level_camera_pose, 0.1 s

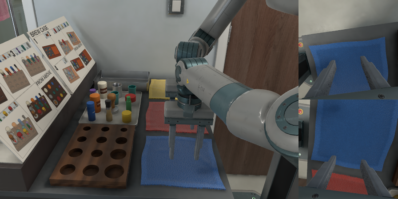R 123 479 739, 0 100 0, -100 0 4, 61. L 110 478 579, 0 100 0, -100 0 3, 62. Base. Camera 571, 1 46 89, 100 -1 0
R531620435500600500400500504061 L528620395500600500400500503062 B500500500

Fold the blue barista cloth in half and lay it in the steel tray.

R530626435500600500400500504061 L527626395500600500400500503062
